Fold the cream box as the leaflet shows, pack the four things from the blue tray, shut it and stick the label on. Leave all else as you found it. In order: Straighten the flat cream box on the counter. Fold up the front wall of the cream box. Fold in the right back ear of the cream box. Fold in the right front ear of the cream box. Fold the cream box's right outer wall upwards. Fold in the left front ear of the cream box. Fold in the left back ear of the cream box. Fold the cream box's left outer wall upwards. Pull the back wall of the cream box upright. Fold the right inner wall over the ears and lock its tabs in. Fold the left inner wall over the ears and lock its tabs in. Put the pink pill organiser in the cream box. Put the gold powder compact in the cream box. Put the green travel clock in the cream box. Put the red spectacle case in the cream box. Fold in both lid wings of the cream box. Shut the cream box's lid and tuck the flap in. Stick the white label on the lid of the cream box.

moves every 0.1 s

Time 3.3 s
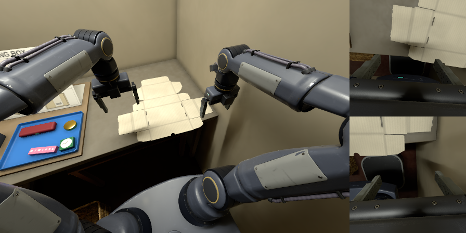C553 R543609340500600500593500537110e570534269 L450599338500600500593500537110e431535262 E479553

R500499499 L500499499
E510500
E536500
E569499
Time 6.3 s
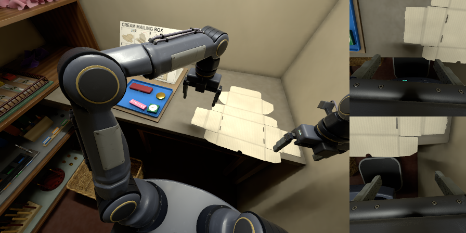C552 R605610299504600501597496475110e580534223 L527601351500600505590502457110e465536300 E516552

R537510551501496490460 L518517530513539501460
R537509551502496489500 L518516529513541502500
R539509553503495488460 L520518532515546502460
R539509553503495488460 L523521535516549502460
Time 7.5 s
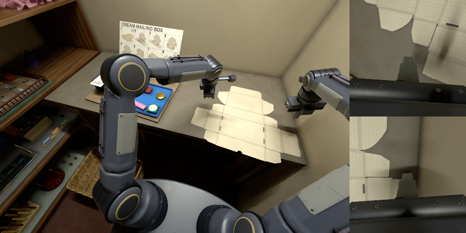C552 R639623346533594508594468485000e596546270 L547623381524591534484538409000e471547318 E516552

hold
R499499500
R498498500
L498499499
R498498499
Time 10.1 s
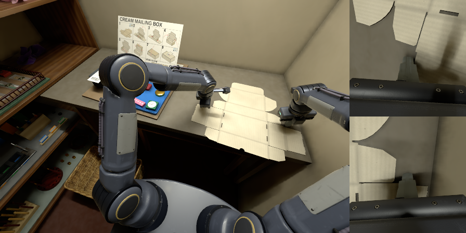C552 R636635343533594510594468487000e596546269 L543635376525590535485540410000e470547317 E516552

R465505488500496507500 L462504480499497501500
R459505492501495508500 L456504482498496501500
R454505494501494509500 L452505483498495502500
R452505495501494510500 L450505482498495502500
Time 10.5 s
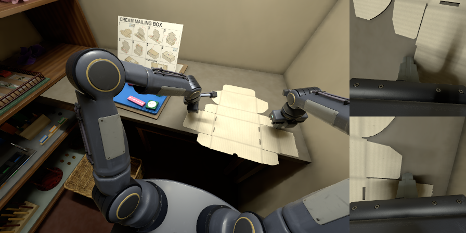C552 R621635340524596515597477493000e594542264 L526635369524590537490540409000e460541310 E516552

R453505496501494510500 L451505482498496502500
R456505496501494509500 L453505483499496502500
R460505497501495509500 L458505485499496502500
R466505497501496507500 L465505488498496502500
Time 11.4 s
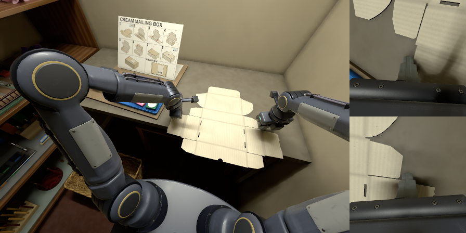C552 R605635338511598519599488501000e592540259 L508635362522590538495540408000e446536299 E516552

R497490499499498503500 L500490497499500502540
R491484504498492505500 L506480486501501500540
R480483510497485507500 L509477471503503499540
R472489514495480508500 L513483460504504498540
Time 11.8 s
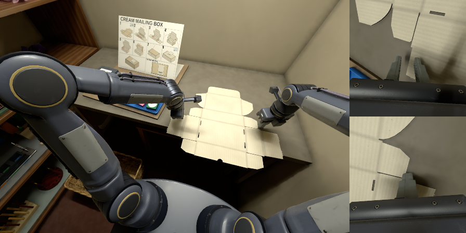C552 R600630340502599516599495513000e593540259 L510628356522590538493541409033e444534293 E516552

R469494516494476509500 L519489455504505498540
R469498516494474510500 L522492453504505498530
R469500516494473511500 L523493451505505498500
R469500516494472511500 L522494451505505497500
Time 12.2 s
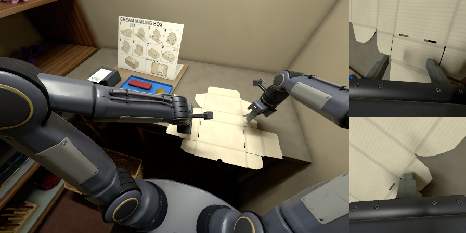C552 R587629347484599504586512549000e597546271 L520624336528586543488547413078e442532284 E516552

R470500516494472511500 L522495452504506497500
R469500516493472511500 L522498451504506497500
R470500515493473510500 L522501451504505498500
R471501515494473510500 L522503450504505498500
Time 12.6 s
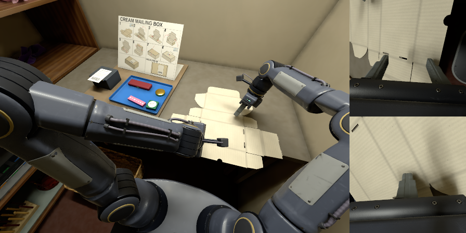C552 R574629355470594484556531577000e597558287 L529623315534582546483554418078e444531282 E516552

R475503514495476509500 L521507455504505497500
R480507511496481507500 L514519476502503498500
R484511507496485506500 L507530498
R490512504498491504500 L504531513
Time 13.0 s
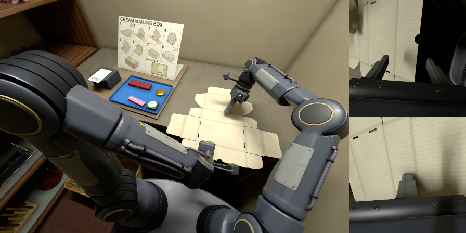C552 R565632360467588467525542587000e592570302 L536631304538579548480558421078e457531284 E516552

R495511502500496501500 L504525519
L504517520
R499504499500500500500 L504509519
L502500513
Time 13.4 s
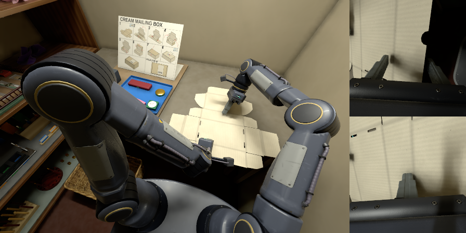C552 R564634360467588466521542588000e591572303 L538639313538579547480557420078e466532289 E516552

L501491507
L500478503
L500467502
L501458506
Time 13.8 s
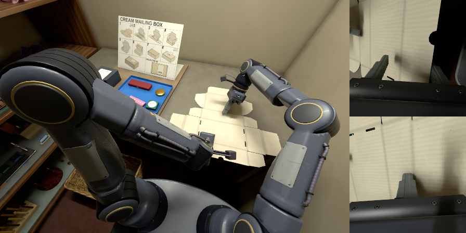C552 R564634360467588466521542588000e591572303 L538631315539579547480557420078e458531287 E516552

L502454510
L503453514
L505453518501500500500
R499504499 L505455521
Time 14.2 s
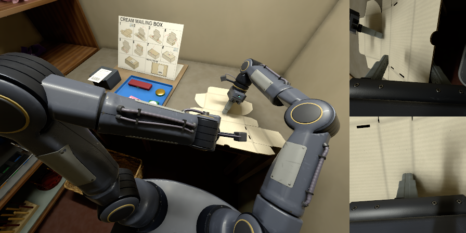C552 R564634361467588466521542588000e591572303 L540611320539579547480557420078e447531284 E516552

L505459521
L503475513
hold
L500498500
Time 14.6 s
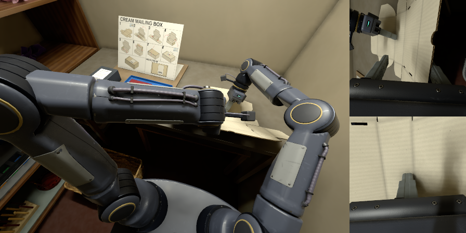C552 R564634361467588466521542588000e591572303 L541600326539579547480557421078e445532284 E516552

hold
L500499499500500500460
L500499499500500500460
L500499499500500500460
hold
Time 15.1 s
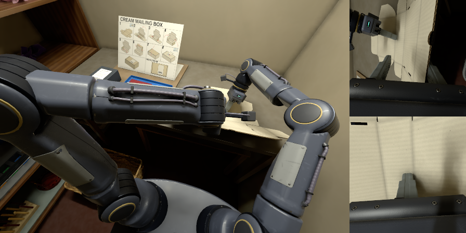C552 R564634361467588466521542588000e591572304 L541600326539579548480557421060e445532284 E516552

L500499500500500500460
L499499501500500500460
L499500500500500500462
hold
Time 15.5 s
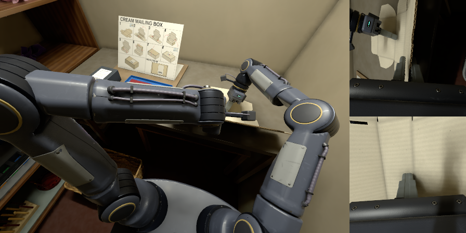C552 R564634361467588466521542588000e591572304 L541600326539579547480557421003e445532284 E516552

hold
hold
L501499503498500500500
L504497517488500503500
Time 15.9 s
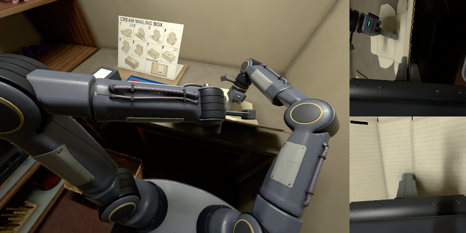C552 R564634361467588466521542588000e591572304 L542600328538581545479555419002e445532284 E516552

L508495531477499506500
L510493538472499508500
L509492538471500508500
L509494536473500507500
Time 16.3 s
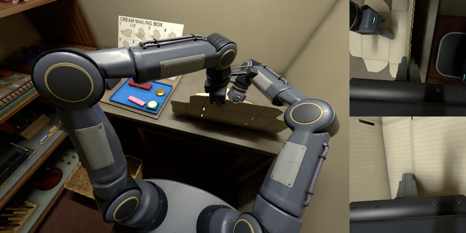C552 R564634360467588466521542588000e591572304 L545596343528596507475514404003e457536300 E516552

L509497536473499507500
L508501532476499506500
L508504530478499506500
L507504524485498504500
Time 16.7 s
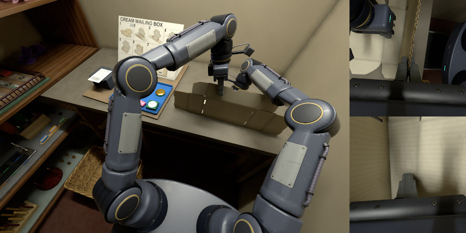C552 R564634361468589467522541588000e591571303 L549595355519594473473478406004e476550320 E516552

hold
L499503497499496500500
L495502482
L493503471499497501500
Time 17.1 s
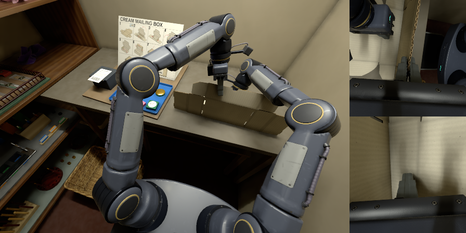C552 R564634360467588466521542588000e591571303 L548595352520594471475476406004e477552321 E516552

L492505466497498502500
R508498501503501501500 L493508467494498503500
R518489504508502503500 L493510470493498503500
R527483504511504503500 L493510476492499503500
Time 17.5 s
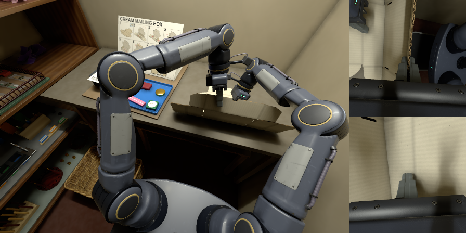C552 R569631361464589473522537590000e594570301 L545599339519592465477469408003e469546316 E516552

R527479503511504504500 L494509481492500503500
R526479501509506503500 L495509485495500503500
R527480499507509501500e516492480 L494512486499501502500
R529481497505513500500 L494516487501501501500
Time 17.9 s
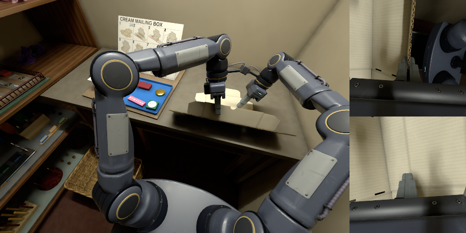C552 R580622362459590488531526591000e601565292 L543603333518590460476465409003e466545315 E516552

R531482496503516499500 L493520489502501501500
R531483494501517499500 L494524493
R529484493500517499500 L494526498
R531484493500518498500 L495529504499501502500
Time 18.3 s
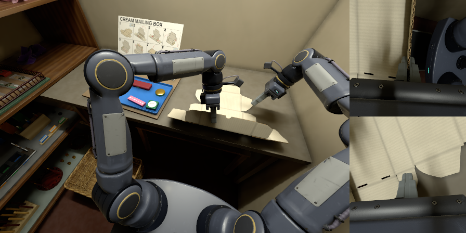C552 R594615360459591501554524581000e605561283 L541613331518590461475466409002e464545315 E516552

R530484493500518498500 L495529508
R528485493500518498500 L496530511498501502500
R524487494500517499500 L497528513
R518491496499517500500 L498523514494500503500
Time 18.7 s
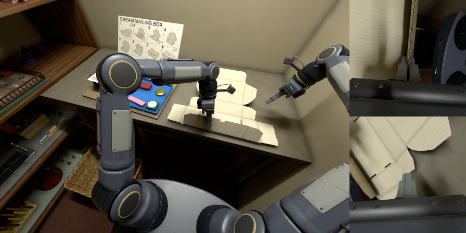C552 R606610357462592511574523564000e606557276 L540626336516589458474463411002e466549321 E516552

R513496498499518502500 L499517514487500505500
R508500501498519503500 L500513512482500507500
R502504502498520504500 L500507507478500508500
R496507504498521506500 L500504503483499506500
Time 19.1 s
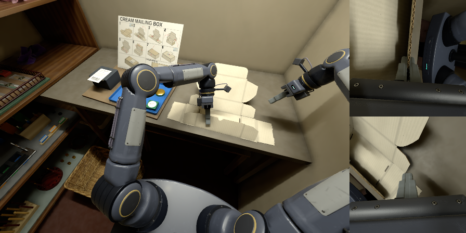C552 R609610358462590520588529538000e606555272 L540630341508574434478436426003e474563332 E516552

R492510505498523507500
R489513507498523508500 L499501497509499498500
R487514507498522508500 L498498494524499494500
R487513507498521508500 L497498492533499491500
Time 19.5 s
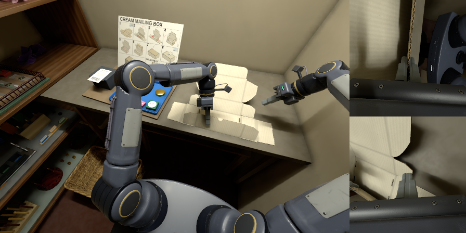C552 R604616361460586530591541506000e606553269 L540629340513585450475454415003e472559329 E516552

R488513507498521508500 L497498491535500491500
R492510506499515505500 L497500492531500492500
R496504503500507502500 L497502493526500494500
L498502495517500496500
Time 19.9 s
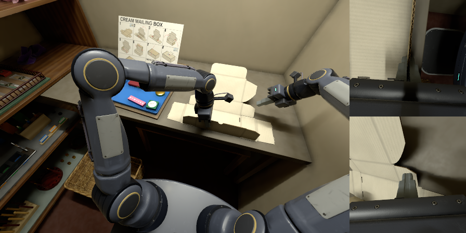C552 R602620364460584536588546489000e606552269 L539628338526596490472497404003e460542312 E516552

L499503497507500500500
hold
hold
hold
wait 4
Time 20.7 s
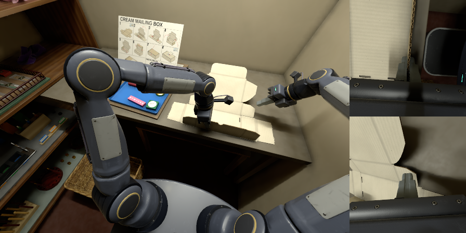C552 R602620363460584536588546489000e606552269 L539628337526596492472500404002e459541310 E516552

R498507499500500500538 L499503499
R496514500 L499504499
R495517501
R495516501
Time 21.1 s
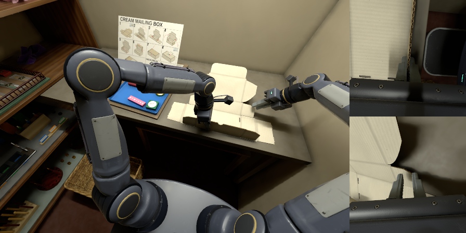C552 R600626364460584536588546489025e606553270 L539628337526596492472500404002e459541310 E516552

R494516501
R493513502500501500500
R491509502
R490504501
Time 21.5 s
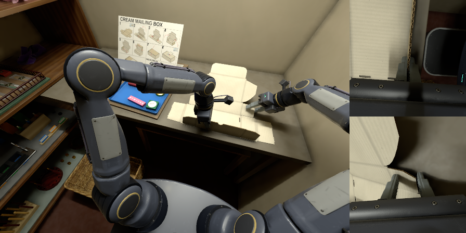C552 R597631365460584536588546488039e607554271 L539628337526596492472500404002e459541310 E516552

R491493496500500498500
R488483491499501497500
R480478489497502494500 L499504499
R473478491495502492500
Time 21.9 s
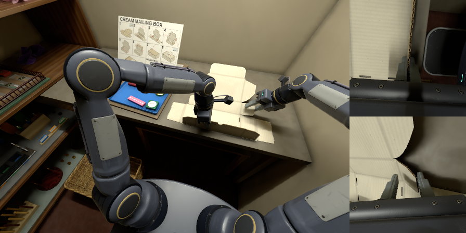C552 R592624362468588535591539485038e602549268 L539628337526596493473500404003e459541310 E516552

R467482496494503490500 L499501499
R465488502494503489500 L499497499
R467498508494503490500 L499489500
R474506513495502491500 L500480500
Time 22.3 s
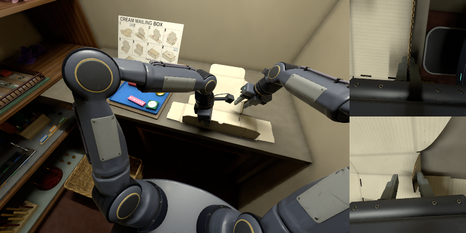C552 R578621363483595528595523478038e592544270 L539626337525597493473500404002e459540309 E516552

R481515516496501494500 L502475502
R486520517497501496500 L502474504
R492522514498501498500 L502477505
R496518509 L502482505
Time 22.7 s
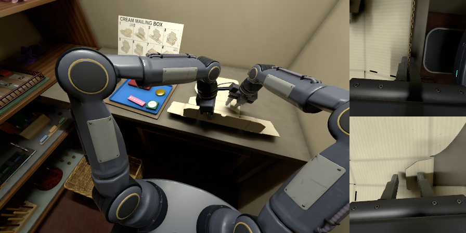C552 R573630370489597524596517476038e587547281 L539615339525597493473500404002e458539307 E516552

R499510503 L501490502
R501500498 L500499499
R508481488502499502500 L498511495
R516464477503499503500 L497522492
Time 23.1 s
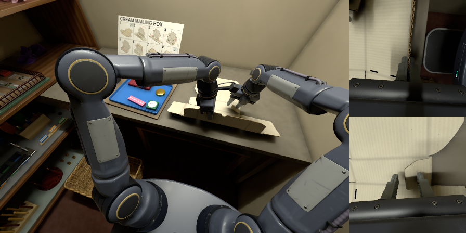C552 R576626367487596526595519477038e588547279 L539617339525596493472500404002e458539307 E516552

R523460474504499505500 L497527492
R527464473504498506500 L498527494
R524476465502499503500 L498523497
R517487454 L499516498
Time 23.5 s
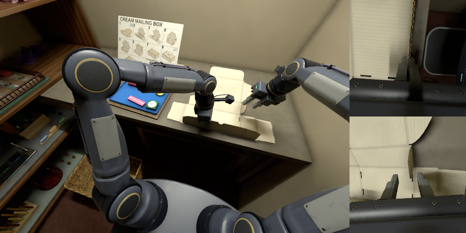C552 R586613353481594530594525479038e592541262 L539628337525596493472500404002e459540309 E516552

R511494447499500498500 L499509499
R510497444499501497500
R510498444499501497500
R510499445499501497500
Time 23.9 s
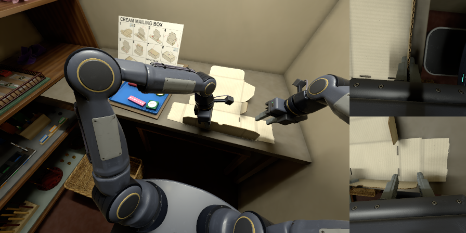C552 R591612330485594529595522478038e588535241 L539628337526596493472501404002e459541310 E516552

R509502449498500497500
R507509455498500498500
R503524474
R499537493
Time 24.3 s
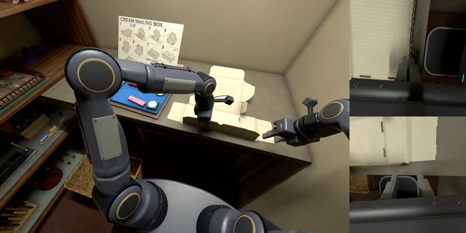C552 R594619315487595528596519478038e582534228 L539628338526596493472501404002e459541310 E516552

R499532507
R502518514
R503507520498500500500
R500501525496500500500
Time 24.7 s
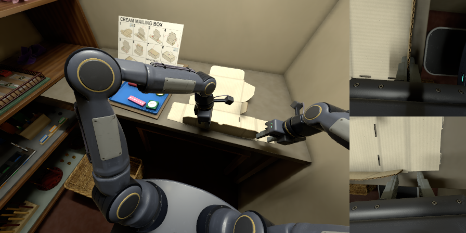C552 R594627322487596526596519477038e587535237 L539628337525596493472500404002e459541310 E516552

R494499527495500501500
R487498528494500502500
R479498524493500502500
R475499517493500502500
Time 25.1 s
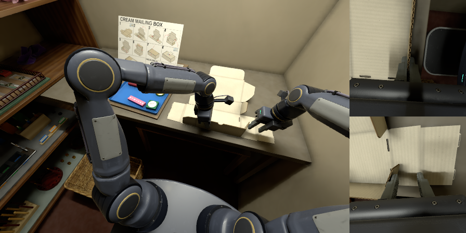C552 R588627333485598516595519475038e591537251 L539628337525596493473500404002e459541310 E516552

R475499508493500502500
R478499500493500502500
R481500494494500502500
R483500490496500502500
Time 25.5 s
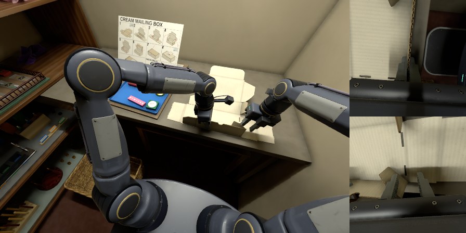C552 R579627333482598506595519473038e590538257 L539628337525596493473500404002e459541310 E516552

R488500488498500501500
R492499489
R496499494
R501499499 L499504499
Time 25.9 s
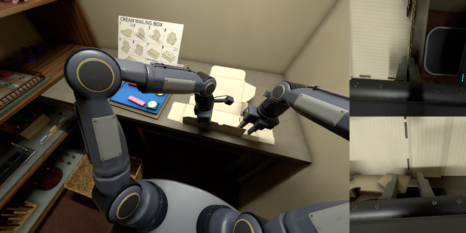C552 R576627330482598505594519473038e589537255 L539628337525596493472500404002e459541310 E516552

R515498507502500500500
R531496512505500498500
R539491503508500496500
R541484490509501493500
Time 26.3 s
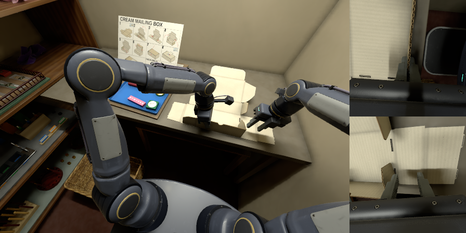C552 R590624332486598514595517474038e591538253 L539628337525596493472500404002e459541310 E516552

R539475482510502490500 L499504499
R536471481510502487500
R536468482511502486500
R532471483510502487500
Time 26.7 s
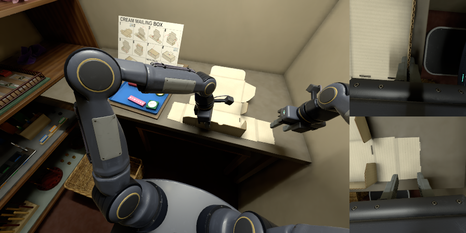C552 R606612324504595530596504473038e585534236 L539628337525596493472501404002e459541310 E516552

R520482489506501492500
R507493496
hold
hold
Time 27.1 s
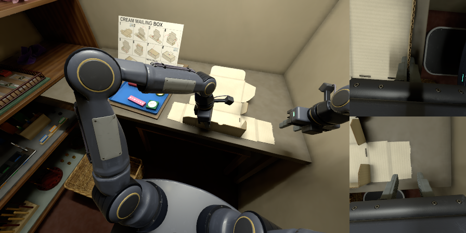C552 R610609322509594533596500473038e583534230 L539628337525596493472500404002e459541310 E516552

hold
hold
R498500499500501500500 L500489502494500502500
R498500498 L501474505489500504500
R498499498 L502465509486500505500
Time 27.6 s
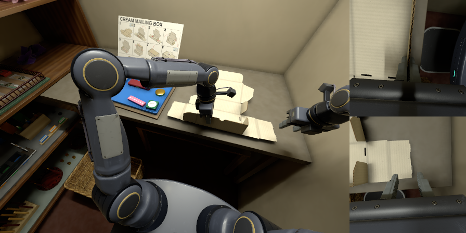C552 R609609322509594532596500472038e583534230 L539621339522596482472489405002e460542312 E516552

L503464512485499505500
L505468517485499505500
L506471519486500505500
R499501500 L506476519488500504500
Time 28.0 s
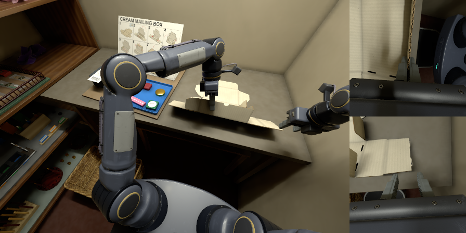C552 R609609322509594532596500472038e583534230 L542608347515591461474466410002e469549320 E516552

R500505501 L505482516490500503500
R501515505 L502490509
R502523508
R502520510 L499499498
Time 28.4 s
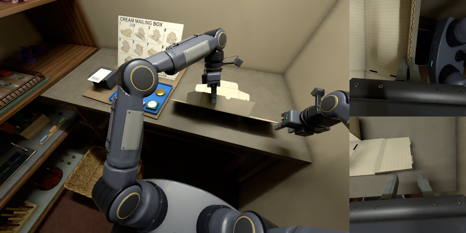C552 R610616324509594532596500472038e584534233 L543604350514589456475460412002e475555325 E516552

R502511512 L498501497
R502501513 L498503496502500499500
R501493511 L497505494503500499500
R496490507 L496508489505501499500
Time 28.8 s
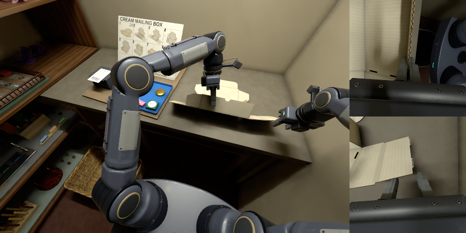C552 R611616330509594532596500472038e587535239 L542606348515590459475463410002e473553323 E516552

R491490503 L495513485508501498500
R485491500501500500500 L494518483510501497500
R480493497501500501500 L494520483510501497500
R474497494501499503500 L494523484511502498500
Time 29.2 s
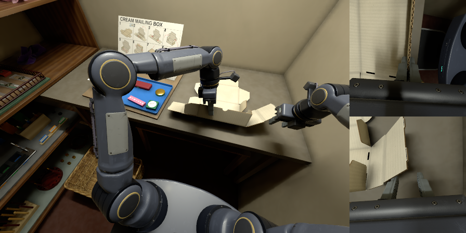C552 R604613329508594533596502472038e586534237 L540615342520594473474479406002e464546317 E516552

R470501492501498504500 L495525486512502497500
R466505490502498505500 L496526488511502497500
R464509490502498506500 L497525491510501498500
R467510494502498506500 L498520494508501498500
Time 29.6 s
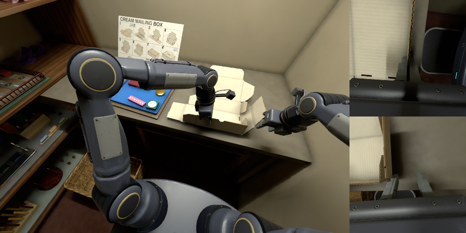C552 R590616326500593536596510475038e584534232 L539626338524596490473496404003e460541311 E516552

R471509497501498505500 L498514496506501499500
R482504500 L499508498
R494501500 L500504499
R511501496 L500503499
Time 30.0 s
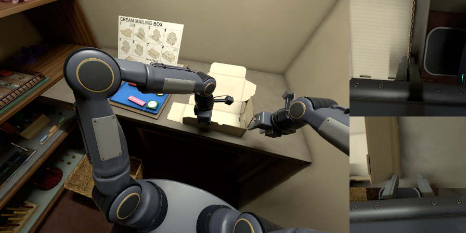C552 R584618325496593536596513477038e584534232 L539628337525596493473500404002e459541310 E516552

R525503489
R528503476
R522500465500499500500
R506493468500492499500
